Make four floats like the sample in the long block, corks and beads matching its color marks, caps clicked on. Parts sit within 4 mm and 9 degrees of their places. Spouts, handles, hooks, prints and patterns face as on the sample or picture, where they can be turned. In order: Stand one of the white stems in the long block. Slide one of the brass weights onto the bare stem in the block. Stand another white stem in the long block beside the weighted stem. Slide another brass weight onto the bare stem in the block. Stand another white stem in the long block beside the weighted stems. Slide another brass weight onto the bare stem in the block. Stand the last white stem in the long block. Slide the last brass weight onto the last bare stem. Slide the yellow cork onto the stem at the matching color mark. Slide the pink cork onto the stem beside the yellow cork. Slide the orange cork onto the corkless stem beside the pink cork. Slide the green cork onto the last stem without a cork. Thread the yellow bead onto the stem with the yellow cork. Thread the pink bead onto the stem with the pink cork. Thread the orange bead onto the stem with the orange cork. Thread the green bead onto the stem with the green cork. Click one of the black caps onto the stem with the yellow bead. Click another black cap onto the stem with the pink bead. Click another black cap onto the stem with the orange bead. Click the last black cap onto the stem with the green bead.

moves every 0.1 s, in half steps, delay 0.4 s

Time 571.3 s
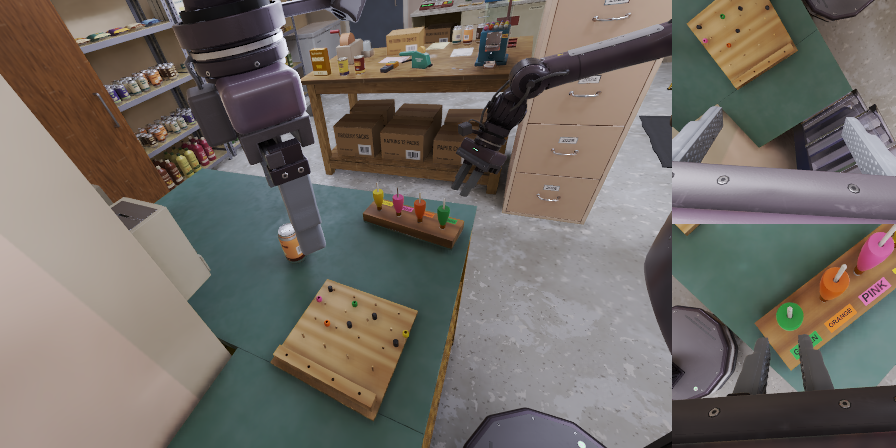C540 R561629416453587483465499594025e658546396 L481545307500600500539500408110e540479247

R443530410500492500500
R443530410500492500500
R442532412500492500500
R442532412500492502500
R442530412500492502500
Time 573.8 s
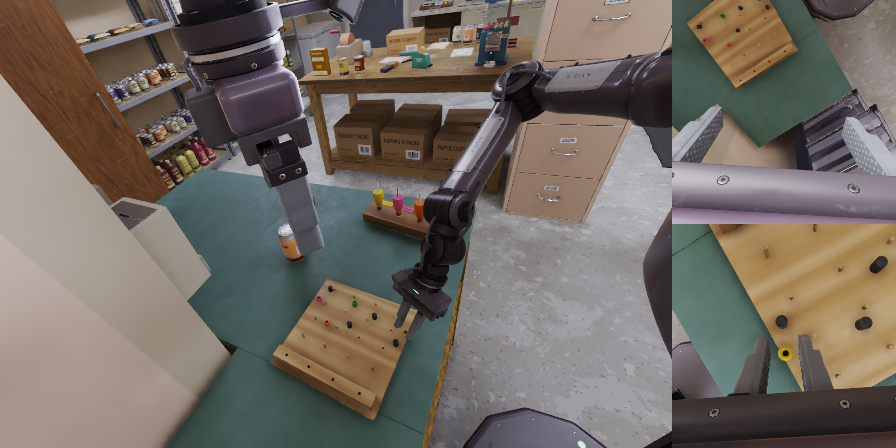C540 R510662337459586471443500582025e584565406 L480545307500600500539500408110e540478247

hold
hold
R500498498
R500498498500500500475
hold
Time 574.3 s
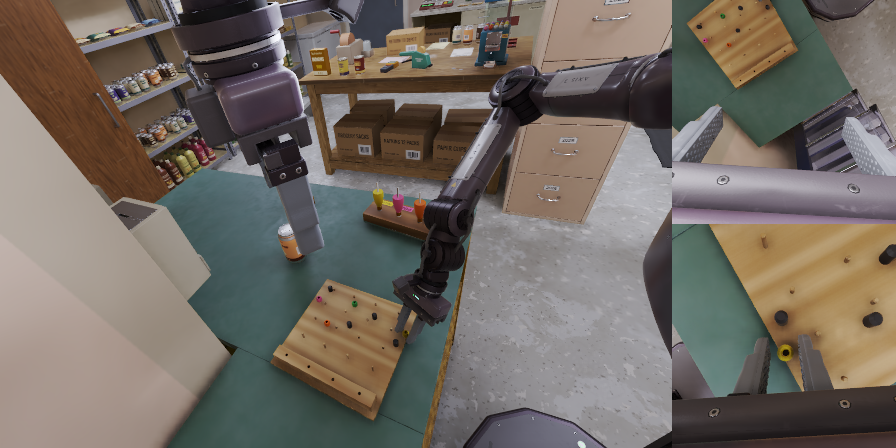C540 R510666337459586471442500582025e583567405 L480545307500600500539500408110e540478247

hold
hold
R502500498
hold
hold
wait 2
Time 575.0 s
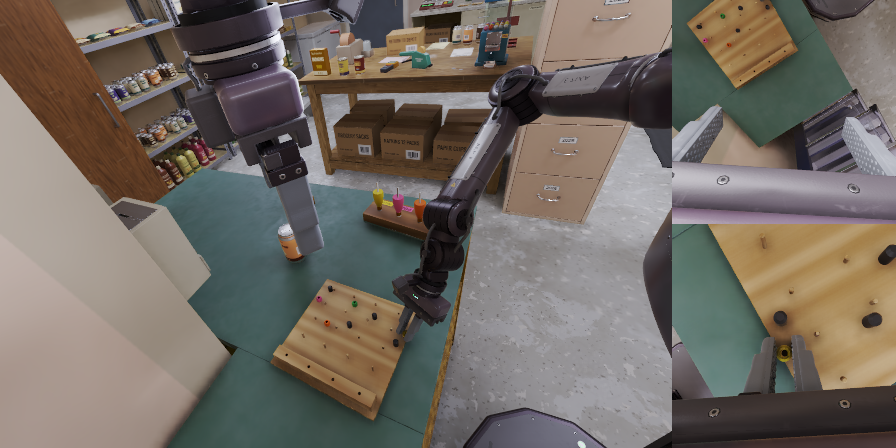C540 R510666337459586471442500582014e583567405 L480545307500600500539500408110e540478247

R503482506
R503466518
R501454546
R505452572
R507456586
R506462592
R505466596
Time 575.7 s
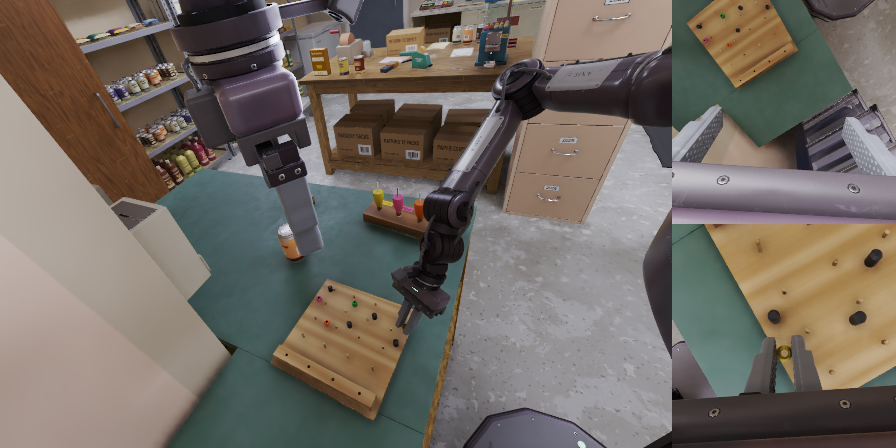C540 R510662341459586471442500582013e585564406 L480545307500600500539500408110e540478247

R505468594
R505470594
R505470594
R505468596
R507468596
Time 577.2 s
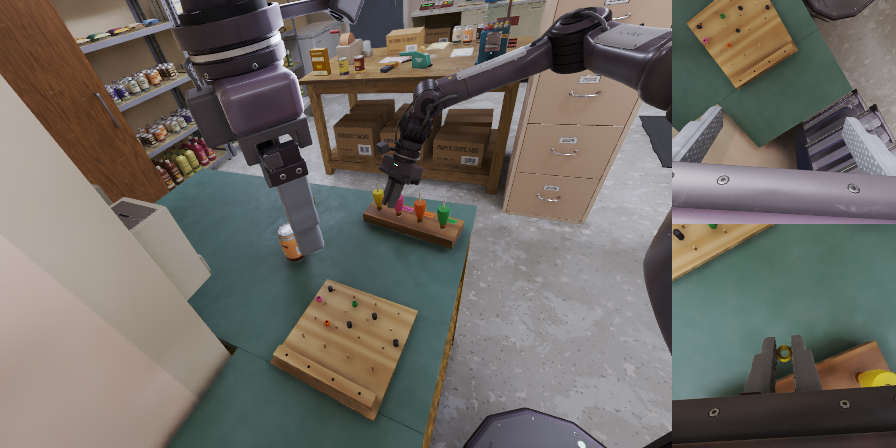C540 R513634421459586471442500582013e609548413 L480545307500600500539500408110e540478247

R496486553
R495492531
R496500511
R496502501
hold
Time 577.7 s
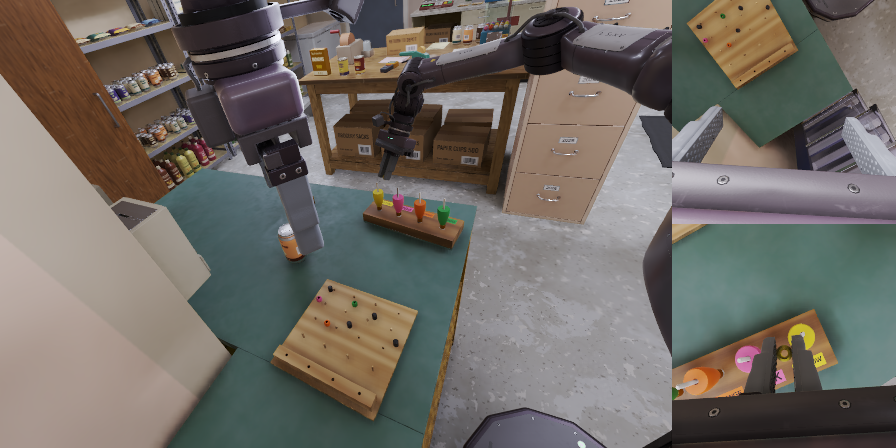C540 R514628445459587471442500582013e596546412 L480545307500600500539500408110e540478246

hold
R503500495
hold
hold
hold
R503496493
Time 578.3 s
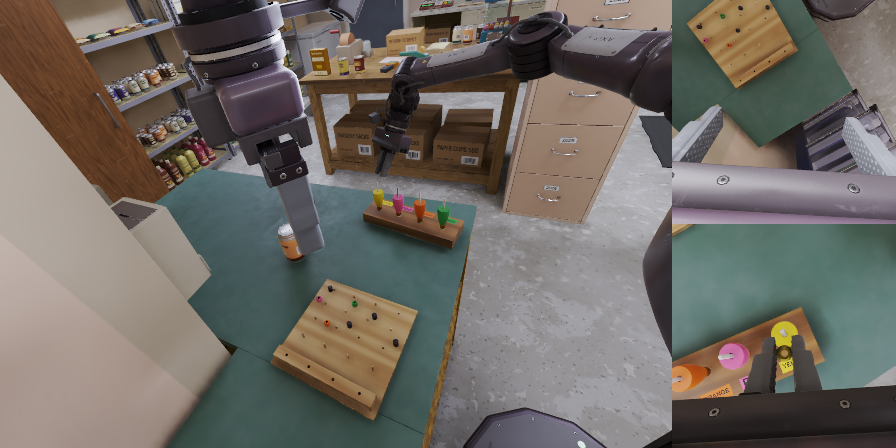C540 R512628449459587471442500582013e589546410 L480545307500600500539500408110e540478246

R505496493
hold
hold
hold
R490498487
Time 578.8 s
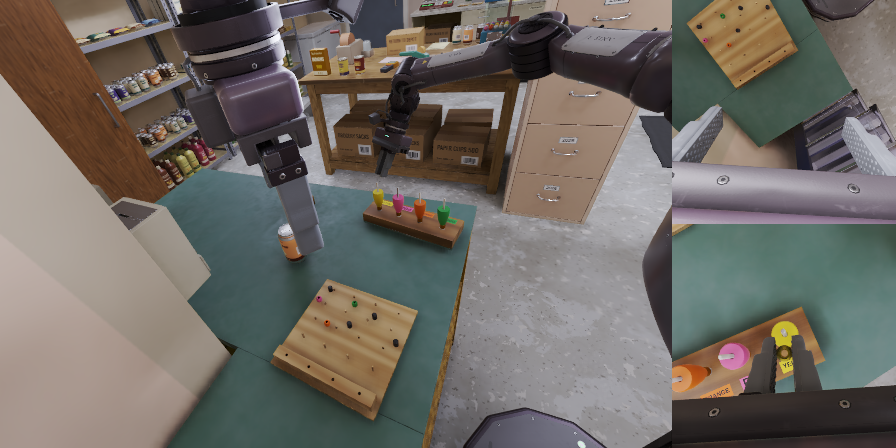C540 R512628448460587471442500582013e589546410 L480545307500600500539500408110e540478246

R481500481
R481502481
R486504486
R492506489
R499506494
R501508496
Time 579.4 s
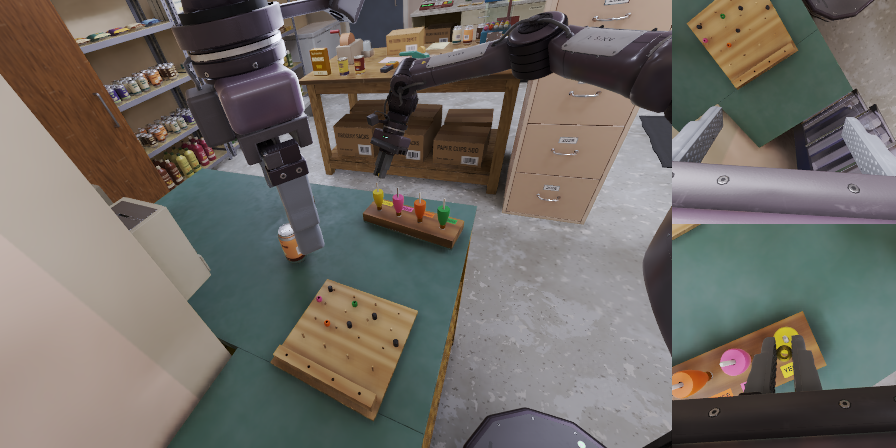C540 R510628447460587471442500582013e589546410 L480545307500600500539500408110e540478246

R503512495
R503520495
R501526496
R501528494
R501522496500502502500
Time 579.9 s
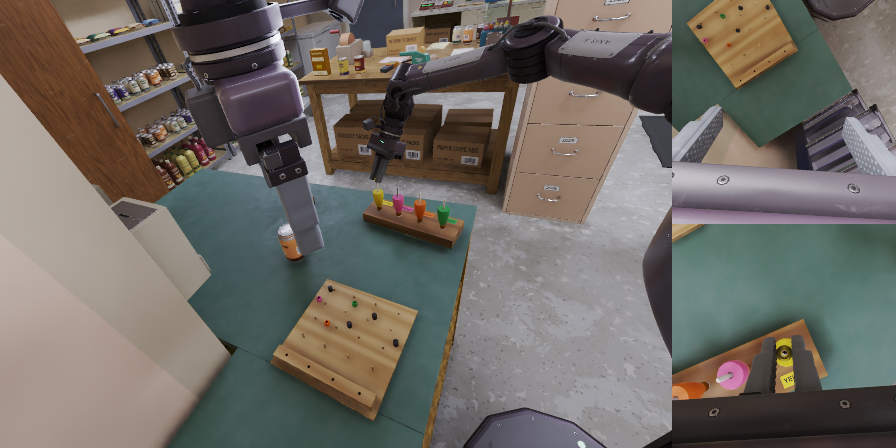C540 R508631445460587471442500582013e587548409 L480545307500600500539500408110e540478246

R503514495
R503508495500500500511
R503504495
hold
hold
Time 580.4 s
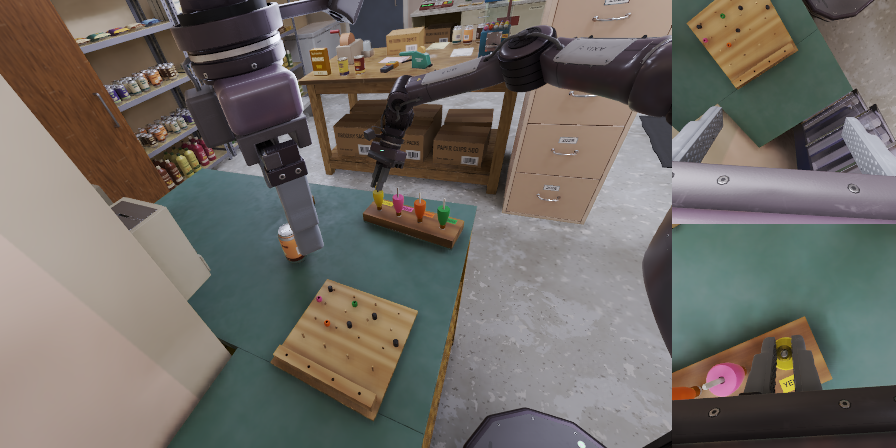C540 R507638445459587471443500582013e586551409 L480545307500600500539500408110e540478246

hold
hold
hold
hold
R501478496
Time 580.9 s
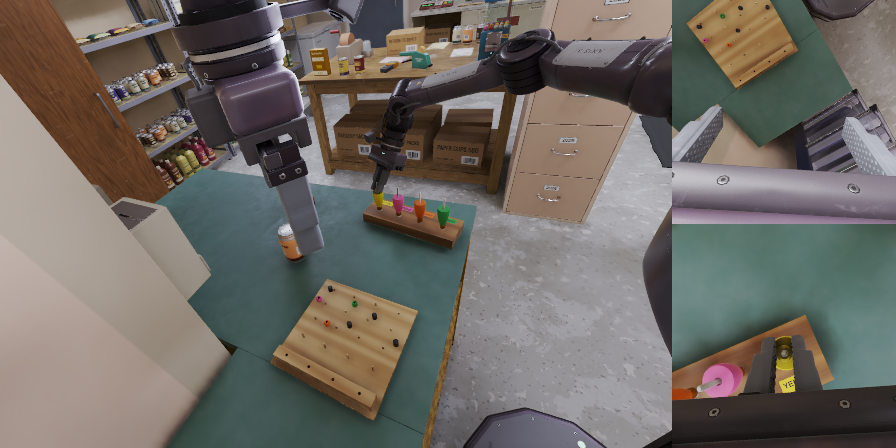C540 R508640445459587471443500582020e586552409 L480545307500600500539500408110e540478246

R501458492
R493454481500504500500
R482462464500506500500
R466482440500510500500
R454502424500514500500
R448516415500516500500
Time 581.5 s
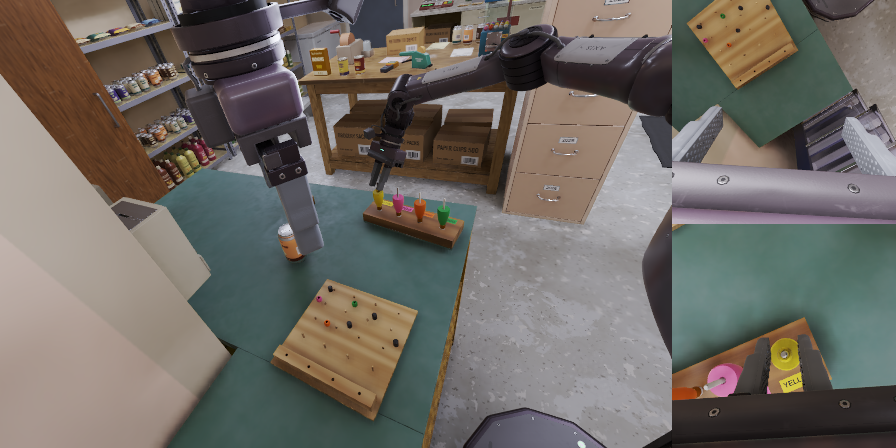C540 R507635445459587471443500582024e587550409 L480545307500600500539500408110e540478246

R446524413500516500500
R446528413500516502500
R446528413500516502500
R448526415500516500500
R448526415500516500500e455518485
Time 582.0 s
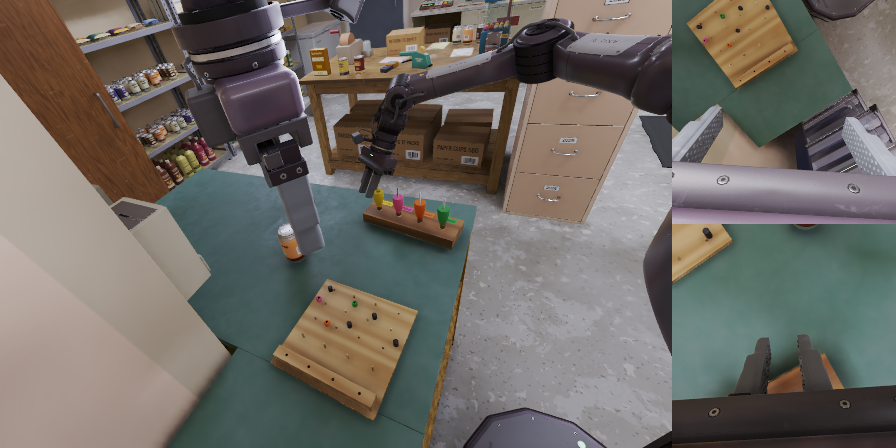C540 R497633429457587476452500588024e593550411 L480545307500600500539500408110e540478246

R448528415500518500500e448516480
R446526415500518502500
R446526413500516502500
R448528415502516500500
R449528417502516500500
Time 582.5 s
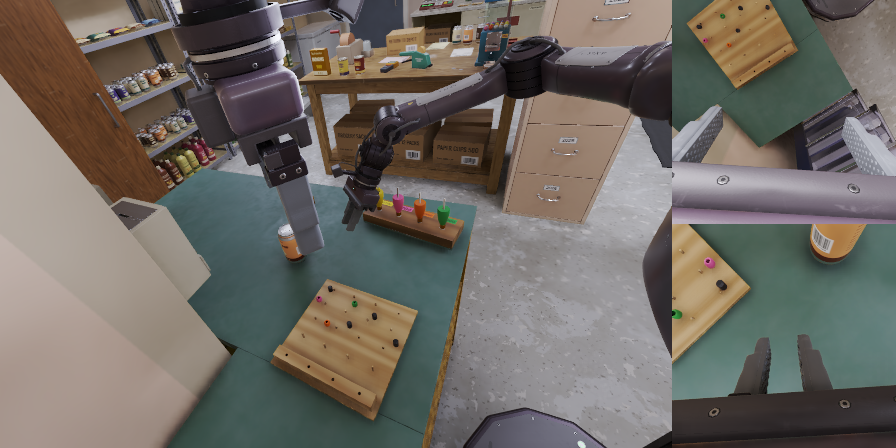C540 R482641405453587483466500594024e586555408 L480545307500600500539500408110e540479247

R451530419500516500500
R456534426500514502500
R464538439500510502500
R478534461500508500500
R489524479
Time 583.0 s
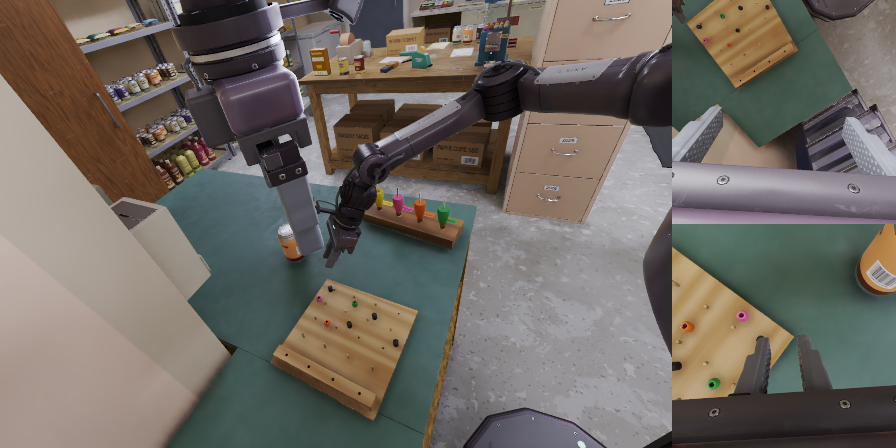C540 R467650382451587491482500598024e570562400 L480545307500600500539500408110e540478246

R496514490
R503510495
R504504499
hold
hold
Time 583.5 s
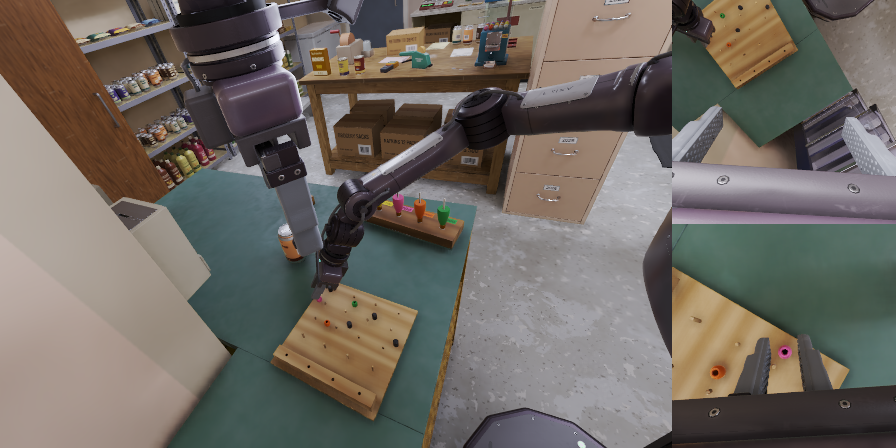C540 R458659368450587495491500600024e560568389 L480545306500600500539500408110e540478246

hold
hold
R500496500
hold
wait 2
R502510498
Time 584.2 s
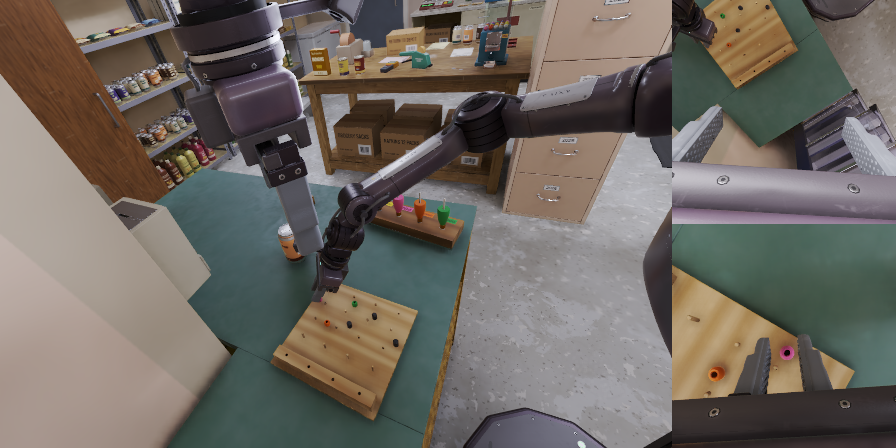C540 R458661368450587495491500600024e560569389 L480545307500600500539500408110e540478246

R504520499
R504522499
R502518498
R502512498
R502506500
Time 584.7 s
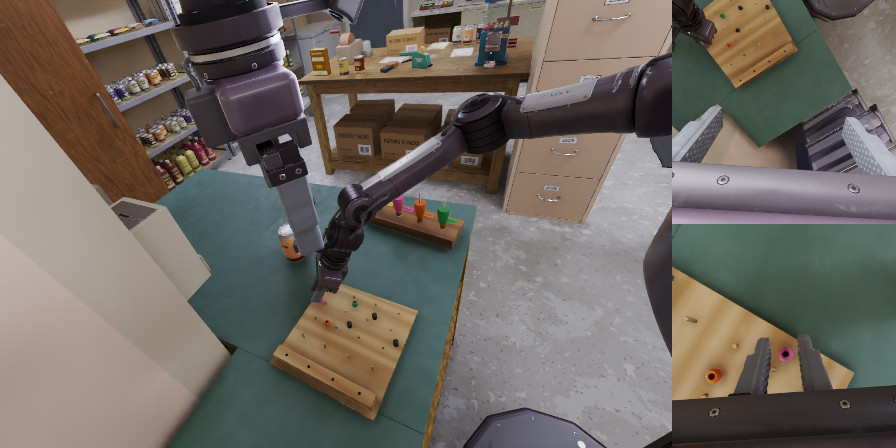C540 R458662368450587495491500600024e559570388 L480545307500600500539500408110e540478246

hold
hold
R504498497502500500476
hold
R502498498
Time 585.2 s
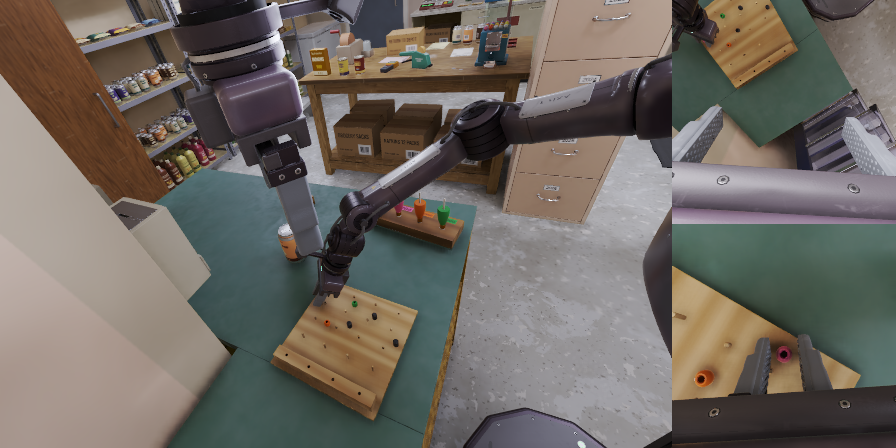C540 R458666368450587495491500600024e559572387 L480545307500600500539500408110e540478246

hold
hold
hold
hold
hold
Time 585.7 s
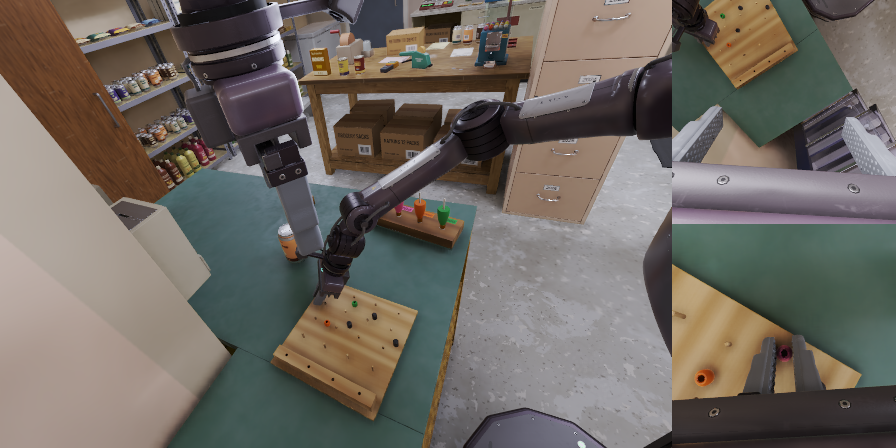C540 R458666368451587496491500600014e559572386 L480545307500600500539500408110e540478246

R509480503
R518460513500498500500
R538450535498494500500
R559448552498490500500
R569450564500488500500
R571458566500488500500
R573462566500488500500
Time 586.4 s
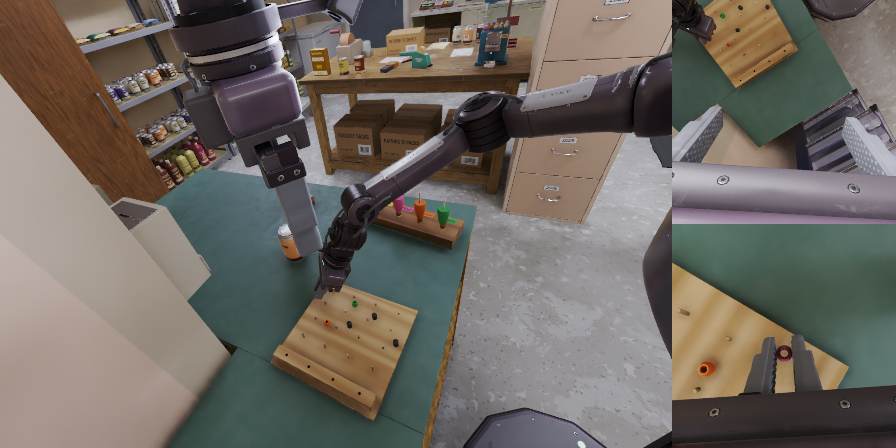C540 R460661371450587495490500599014e561570390 L480545306500600500539500408110e540478246

R573462566500488500500
R571464566500488500500
R573464566500488500500
R573464566500488498500
R573464566500488498500
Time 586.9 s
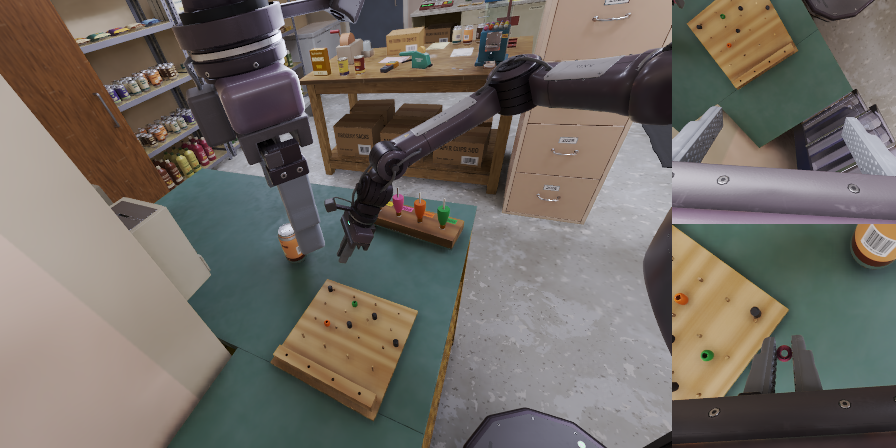C540 R479649389451586490479500598014e581561405 L480545307500600500539500408110e540478246

R573464568500488500500
R573464566500488500500
R573462566500488500500
R573464568500488500500
R573464566500486500500
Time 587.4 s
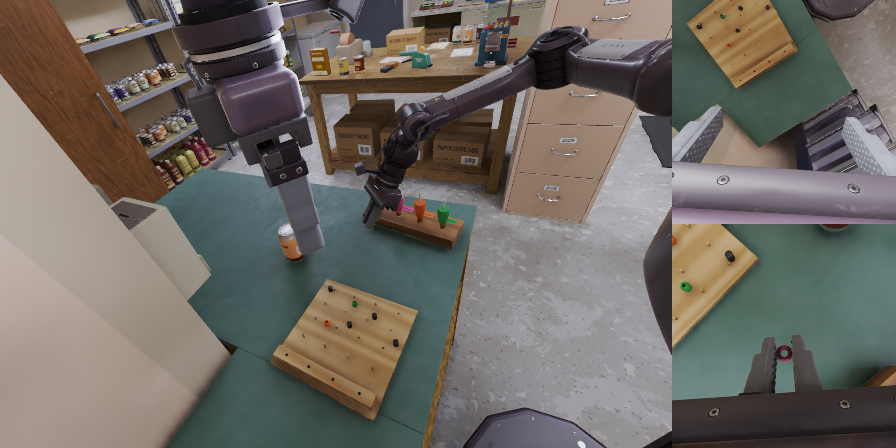C540 R499639408453587484468500595014e601554412 L480545307500600500539500408110e540478246

R571466566500488498500
R562472559500488498500
R550480549500490500500
R527494530500492500500
R508506511
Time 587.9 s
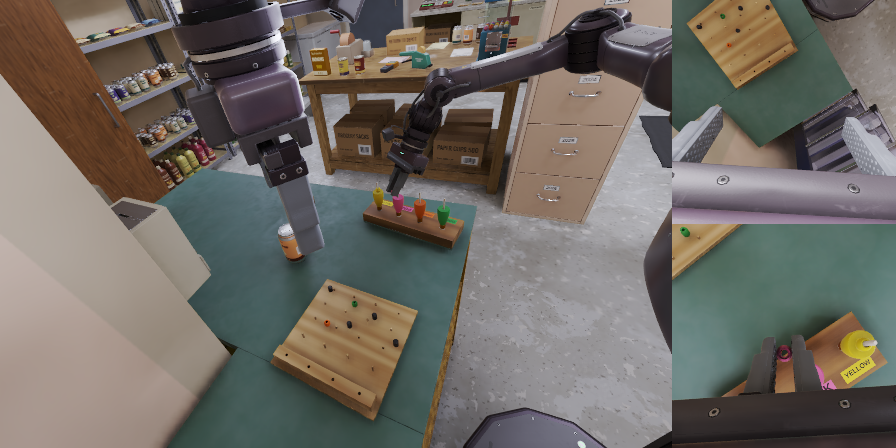C540 R519630428454586478457500590014e617549413 L480545307500600500539500408110e540478246

R496508499
R495506495
hold
hold
hold
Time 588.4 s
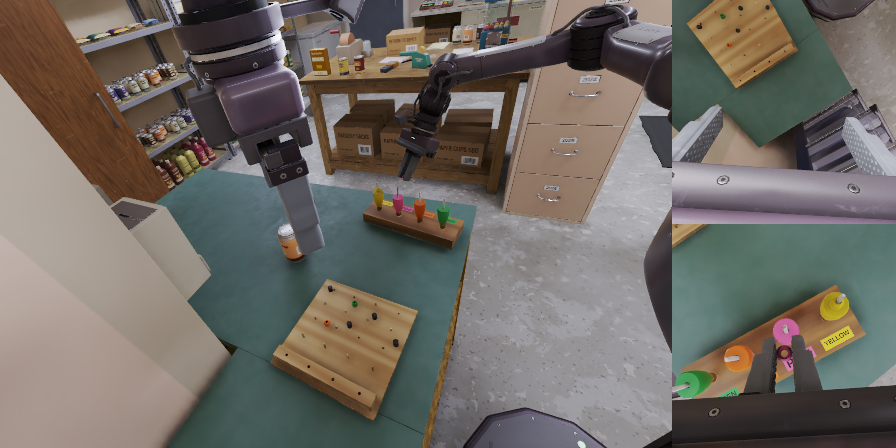C540 R527628438456586475450500587014e619548413 L480545307500600500539500408110e540478246

hold
R488500490500498500500
R475500484
R475502484
R484504486e482496503
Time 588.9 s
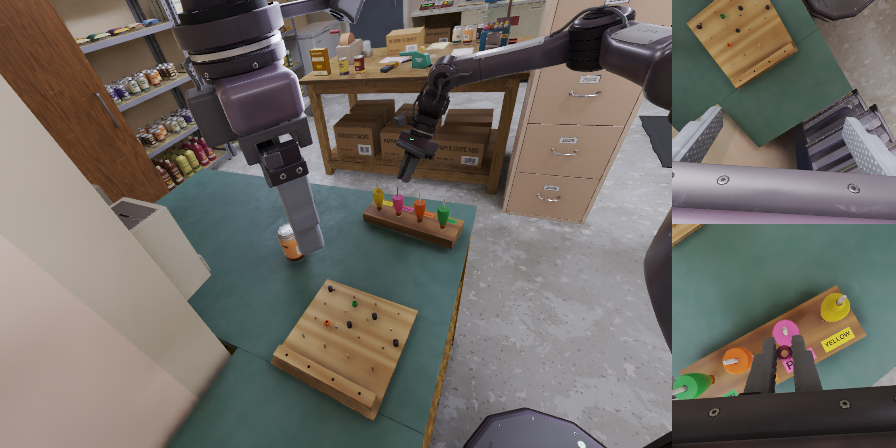C540 R527628438456586475451500587014e618549413 L480545307500600500539500408110e540478246

R493504491
R499504496
R502510498
R502512498
R501520496
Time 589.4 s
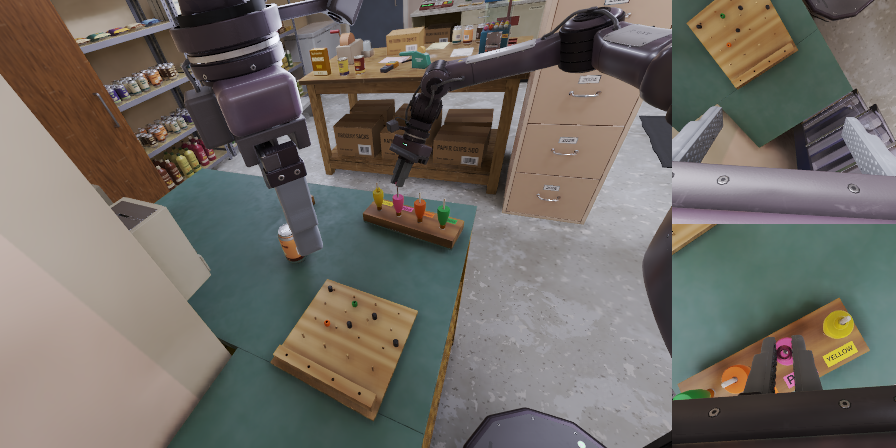C540 R522630435457586474450500586014e614549413 L480545307500600500539500408110e540478246

R501528496
R501528496
R502522498
R502516498
R502508498502500500511
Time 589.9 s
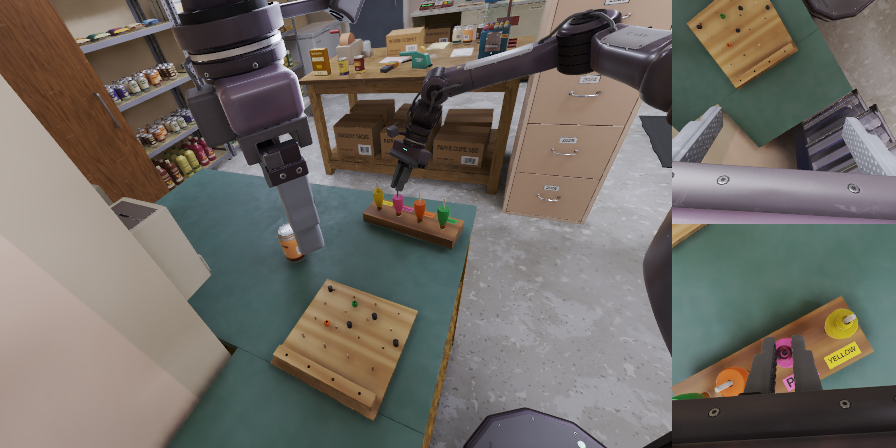C540 R522634435457586474450501586014e613549413 L480545307500600500539500408110e540478247

R502502498
R501500496
hold
hold
hold
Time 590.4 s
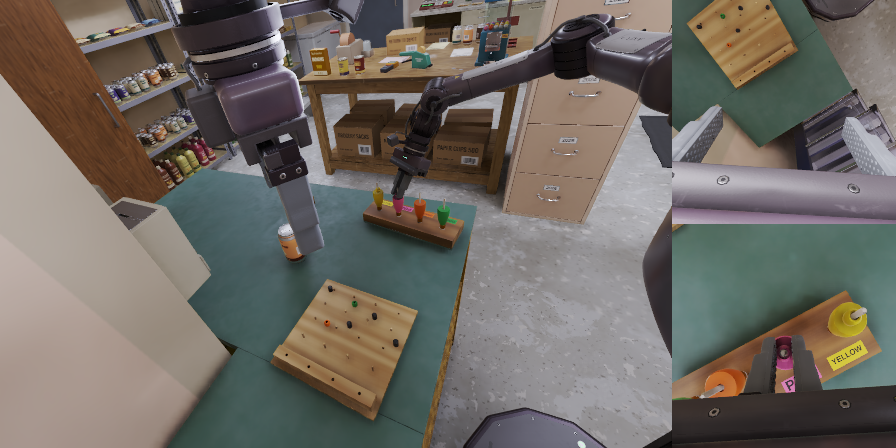C540 R522640435457587475450500586014e612551413 L480545307500600500539500408110e540478247

R502476498
R501454496
R499450492
R491460483
R475478459500502500500
R460496435
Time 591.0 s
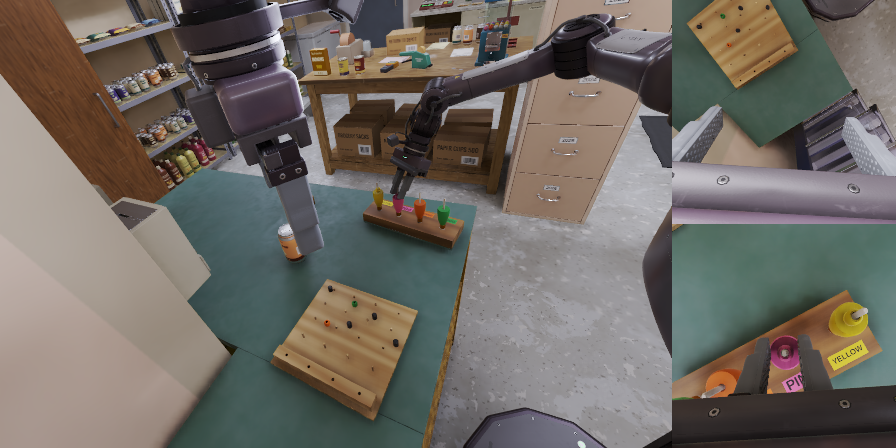C540 R522638435457587475450500586025e613551413 L480545307500600500539500408110e540478247

R449512421500502500500
R442520414500502500500
R442524410500502500500
R444524412500504500500e451508497
R444524412
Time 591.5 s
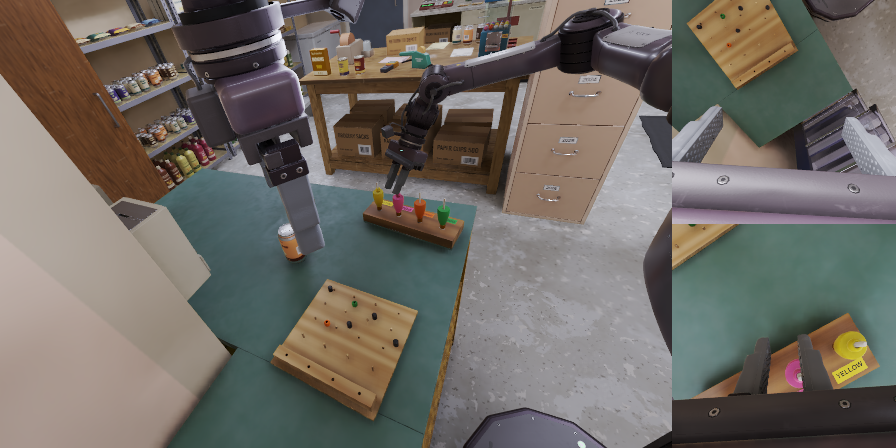C540 R516630427456587475451500587025e613549413 L480545307500600500539500408110e540478247

R442524412500502502500
R444526412
R444526412500502500500
R442524412500504500500
R444526414
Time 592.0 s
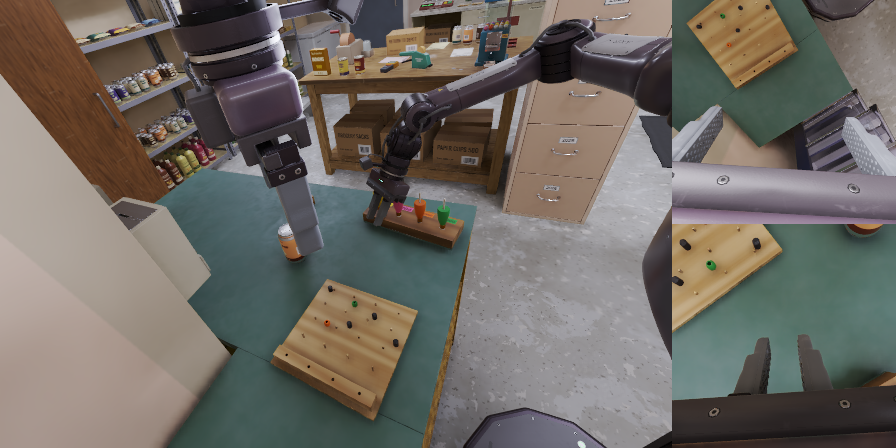C540 R500637403456587476453500588025e602552412 L480545307500600500539500408110e540478247

R444524414500502502500
R444524412500502502500
R444526414500504500500e422520455
R444528416
R450532423502502502500
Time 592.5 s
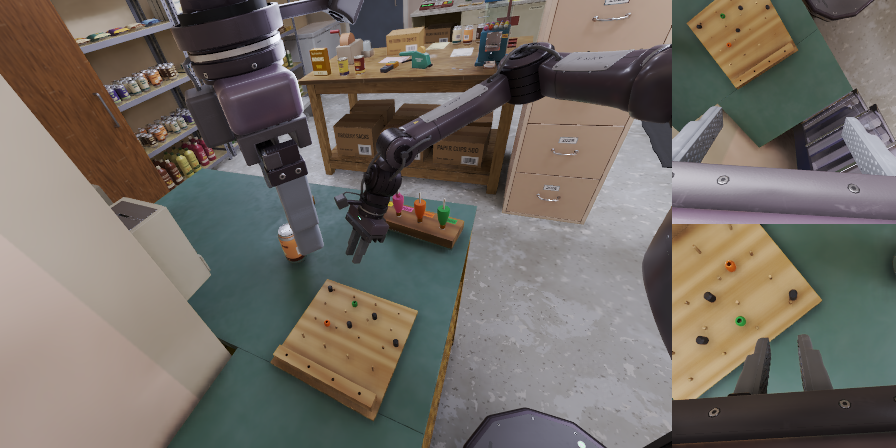C540 R484645379456587477455500589025e584558408 L480545307500600500539500408110e540478247

R459536433
R473534454500502500500
R486524476
R498518490
R501510496
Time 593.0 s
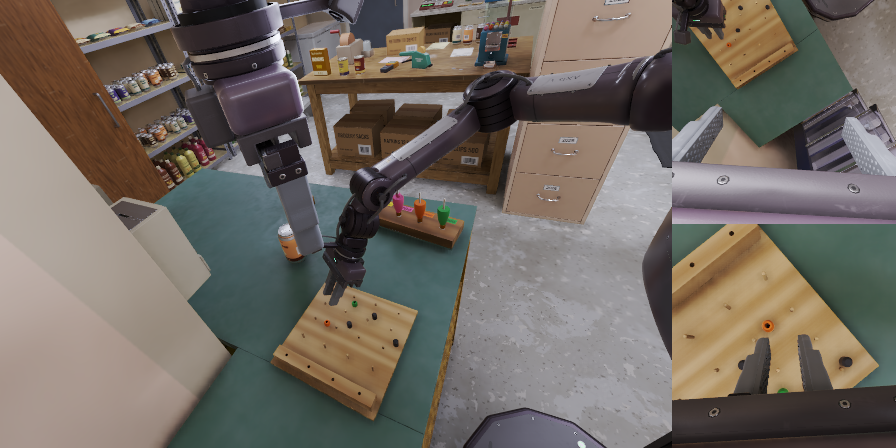C540 R468654356455587478457500590025e565564395 L480545307500600500539500408110e540478247

hold
hold
hold
R502510500
R502520500
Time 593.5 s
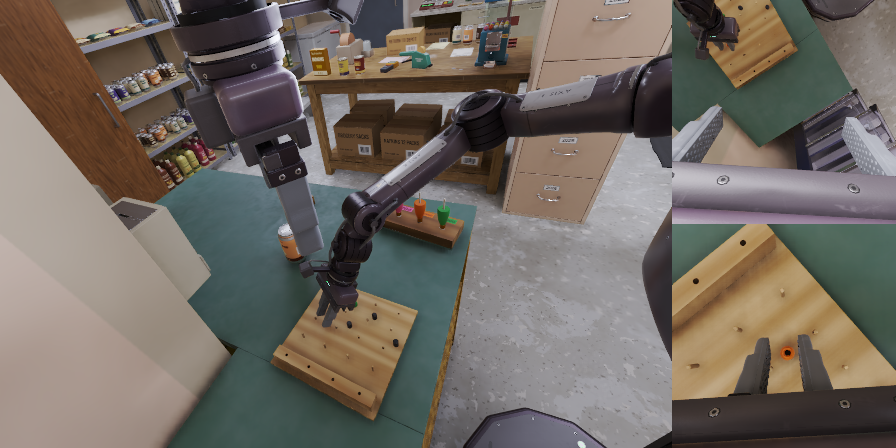C540 R464661349455587479458500591025e559569389 L480545307500600500539500408110e540478247

R502522500
R502516500
R502510498
R502506498
hold
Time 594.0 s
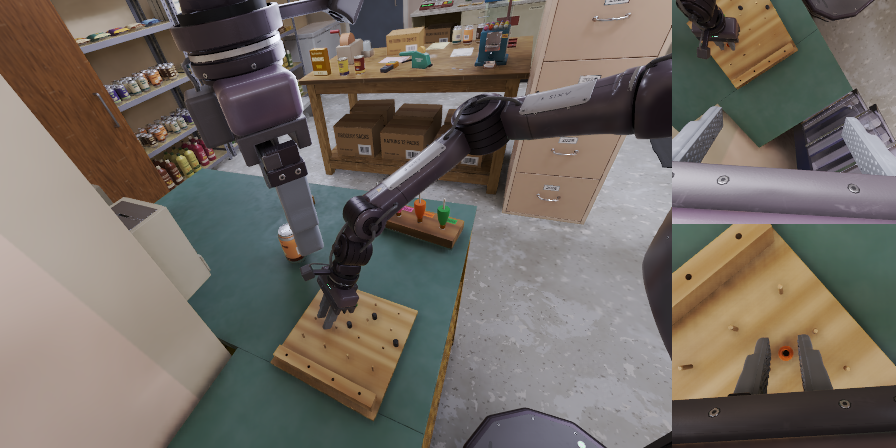C540 R464664349455587479458500591025e559570388 L480545307500600500539500408110e540478247

R504500499
R504500499500500500475
hold
hold
hold
hold
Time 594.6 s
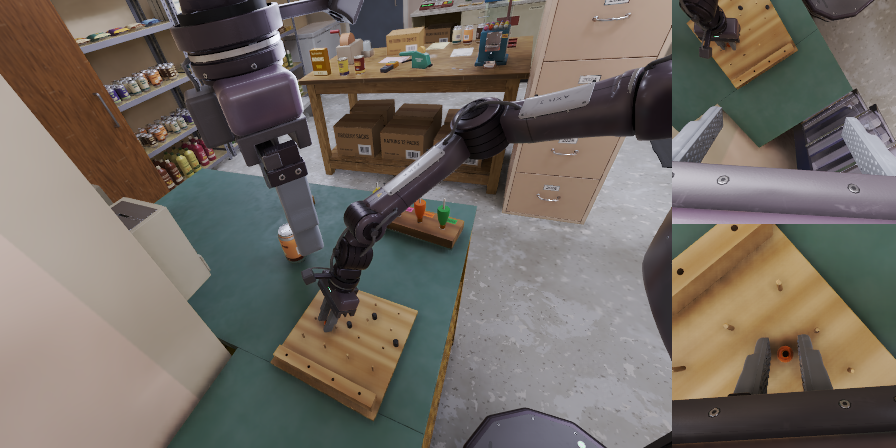C540 R464666349455587479458500591025e559572387 L480545307500600500539500408110e540478247

hold
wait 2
R507480505
R516462514
R538452535500496502500
R557450554500494500500
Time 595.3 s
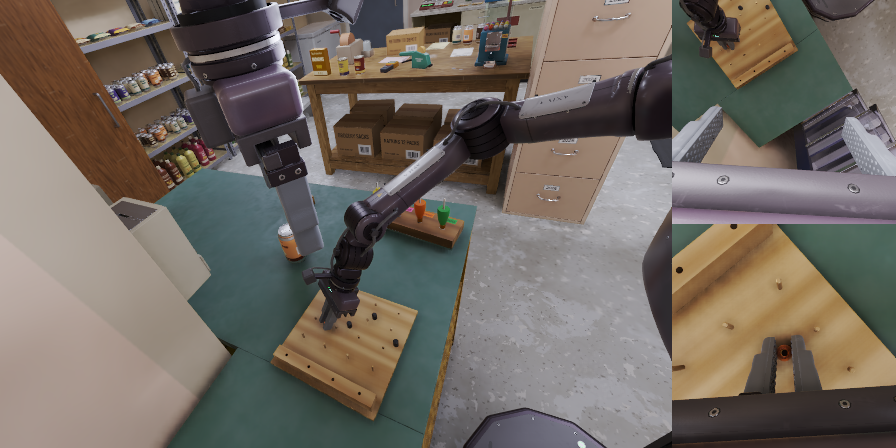C540 R464667349455587479458500591013e559572387 L480545307500600500539500408110e540478247

R569454564500494500500
R571458566500492500500
R571464568500492500500
R572466570500494498500
R574468570500494498500
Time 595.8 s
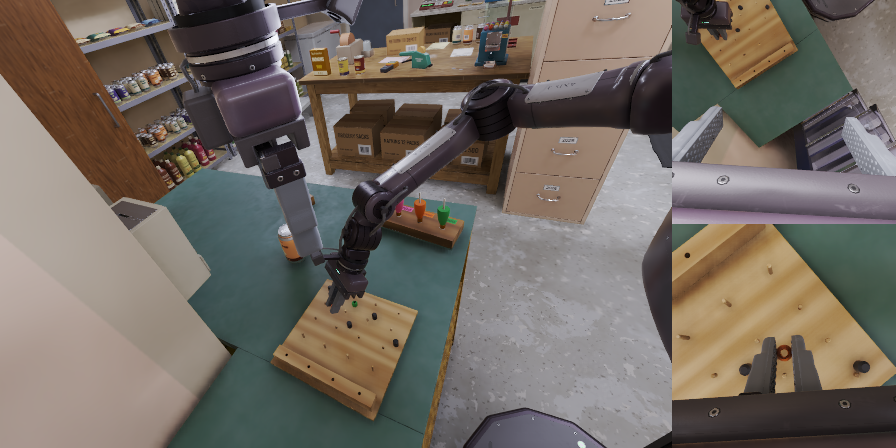C540 R471657357455587478456500590013e567566397 L480545306500600500539500408110e540478247

R571468568500492500500
R571468568500492500500
R572466570500494500500
R574468570500494500500
R571468568500494500500
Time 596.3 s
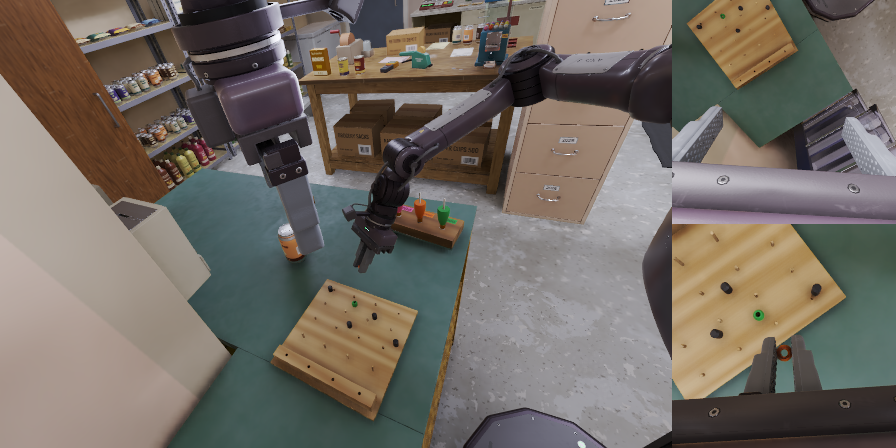C540 R491647377457587475450500587013e589558409 L480545307500600500539500408110e540478247

R571466568500494498500
R571466568500492498500
R571468568500492500500
R574468570500494500500
R574468570500494500500
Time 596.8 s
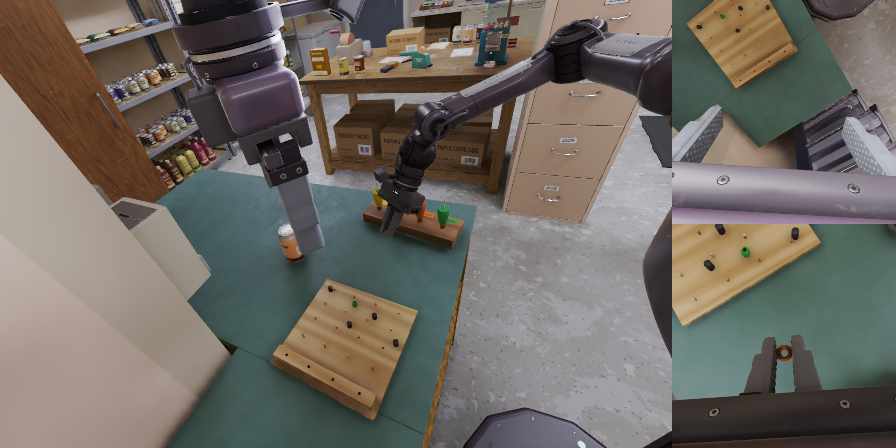C540 R511639397458586473445499583013e611552413 L480545307500600500539500408110e540478247

R571468568500494500500
R562474559500494498500
R550484549502494498500
R527496528502494500500
R507506509
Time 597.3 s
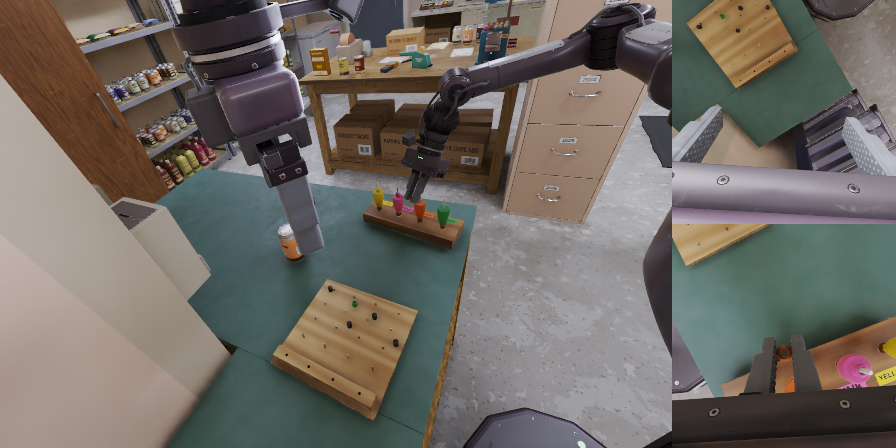C540 R531630417460586470440500580013e627549411 L480545307500600500539500408110e540478247

R499510496
R497506492
R497502492
hold
hold
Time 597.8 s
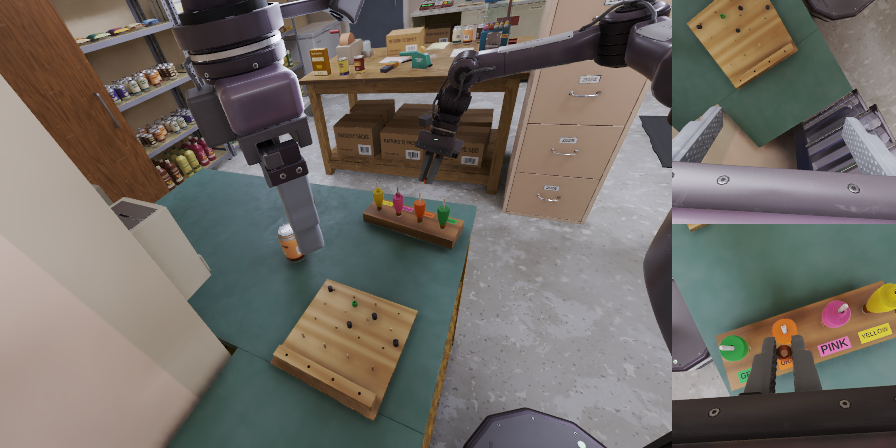C540 R541627429461587468436500577013e630548410 L480545307500600500539500408110e540478247

hold
R490498489
R481500481
R481502481
R485504484500500500500
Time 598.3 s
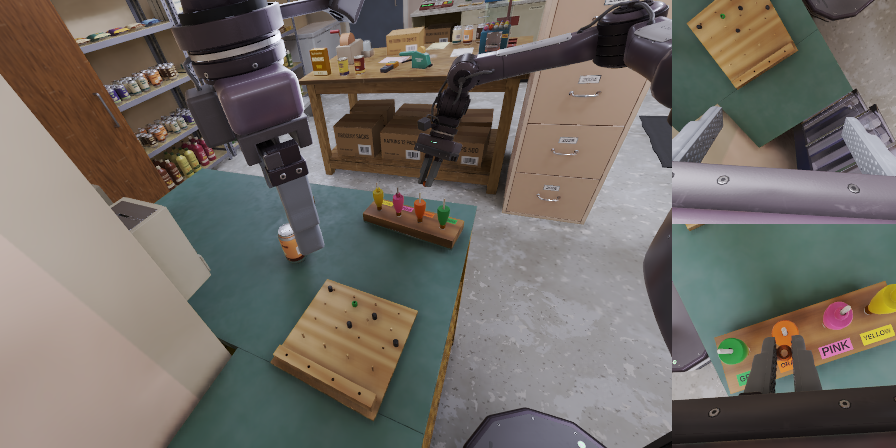C540 R540628428461587468436500577013e629548411 L480545307500600500539500408110e540478247

R492506489
R499508494
R502508498
R502510498
R502520498
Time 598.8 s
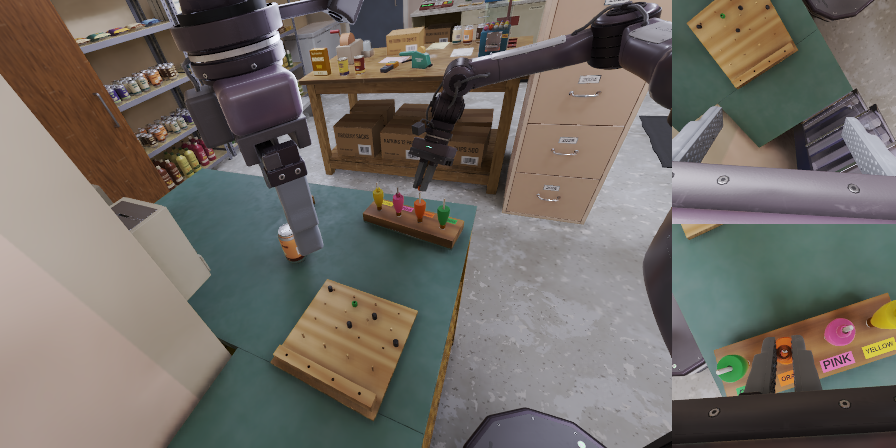C540 R536630425462587468436500577013e627549411 L480545307500600500539500408110e540478247

R501528496
R501528496
R502524498
R502516498
R502508498500500500511
